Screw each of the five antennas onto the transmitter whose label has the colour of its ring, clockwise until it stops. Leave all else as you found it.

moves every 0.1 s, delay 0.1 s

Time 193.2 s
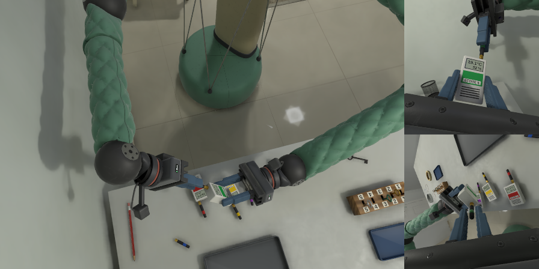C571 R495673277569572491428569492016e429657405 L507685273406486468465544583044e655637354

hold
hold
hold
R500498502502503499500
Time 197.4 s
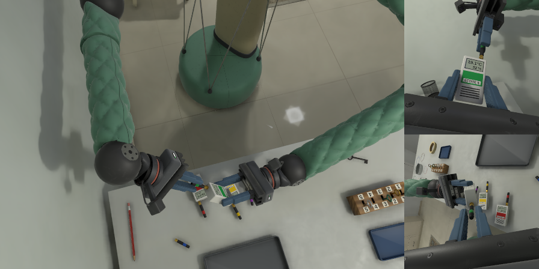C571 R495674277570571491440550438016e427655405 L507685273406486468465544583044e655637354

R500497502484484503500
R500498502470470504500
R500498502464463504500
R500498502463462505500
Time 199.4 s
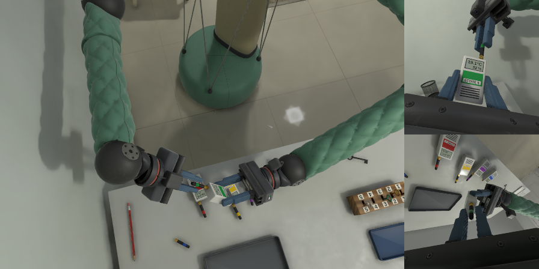C571 R495673277569571491531481593016e428656405 L507685273406486468465544583044e655637354

R500498502462461505500
R500498502462462505500
R500498502463462505500e509492495
R500497502463462505500
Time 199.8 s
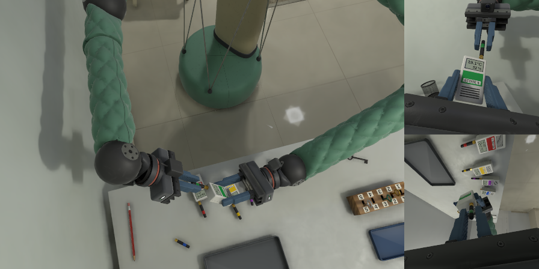C571 R495674277569571491474536590016e428657405 L508685273406486468465544583044e655637354

R500497502463462505500
R500498502463462505500
R500498502462462505500
R500498502465464505500
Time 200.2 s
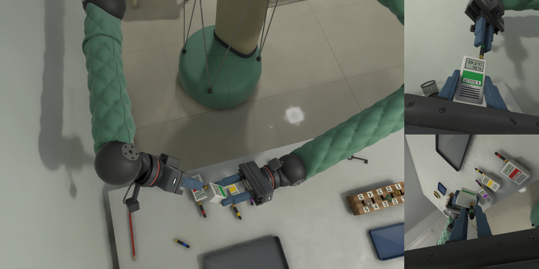C571 R495674277569572491434568531016e428656404 L507685273406486468465544583044e655637354

R500498502477477503500
hold
R499498502499499500500
R500498502500500500484
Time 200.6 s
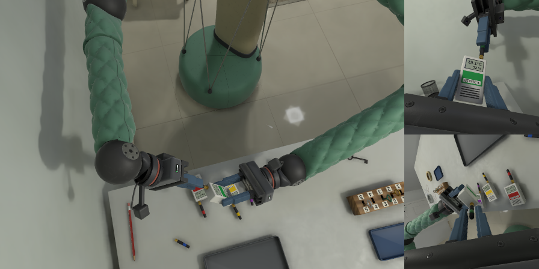C571 R495674277569572491428569493016e428657405 L507685273406486468465544583044e655637354

hold
hold
hold
R500498502503503500500e509490495
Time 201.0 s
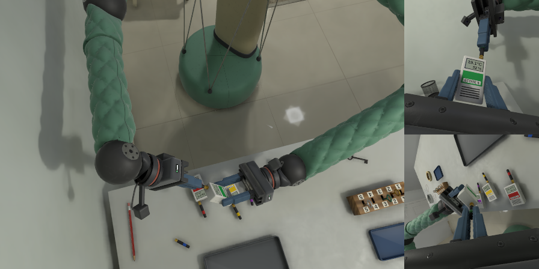C571 R495674277569572491428569493007e429657405 L508685273406486468465544583044e655637354

R500498502516516498500
R500497502529530496500
R500498502536538495500
R500498502537539495500
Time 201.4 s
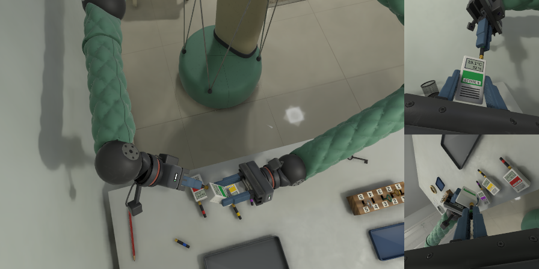C571 R495674277569572491435567535007e428656405 L507685273406486467465544583044e655637354

R500498502537538495500e510492495
R500498502538539495500
R500497502537539495500
R500498502536538495500
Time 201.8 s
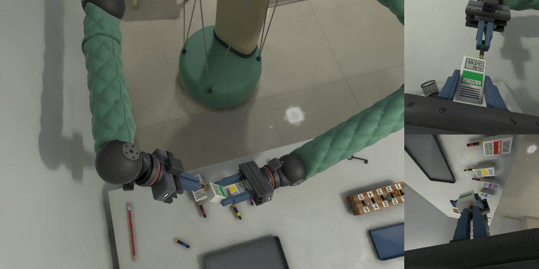C571 R495674277569572491479533592007e428656405 L507685273406486468465544583044e655637354

R500498502537537494500
R500498502537538494500e510492494
R500498502538539495500
R500497502537538495500
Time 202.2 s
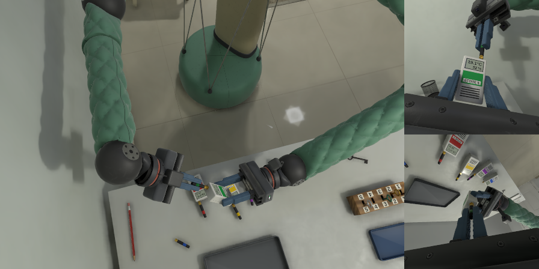C571 R495674277569572491534479591007e428656405 L508685273406487468465544583044e655637354

R500498502537539495500
R500498502537539495500
R500498502538539494500e510493496
R500498502537538494500
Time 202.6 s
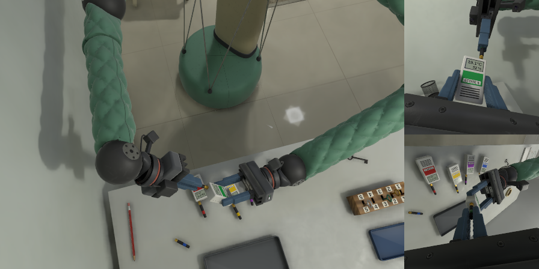C571 R495674277569572491570437534007e428656405 L507685273406486468465544583044e655637354

R500498502537539495500
R500497503537538495500
R500497502538539494500
R500498502536538495500e510493494
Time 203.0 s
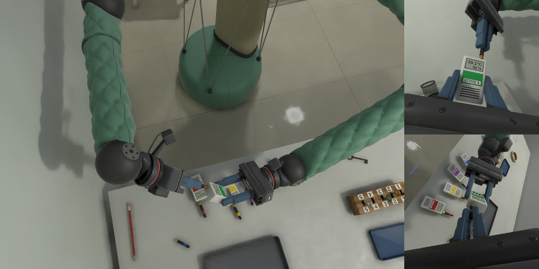C571 R495674277569572491561435455007e428656405 L507685273406486468465544583044e655637354

R500498502536538495500
R500497502537539494500
R500498502538539494500
R500498502537538495500e510492495
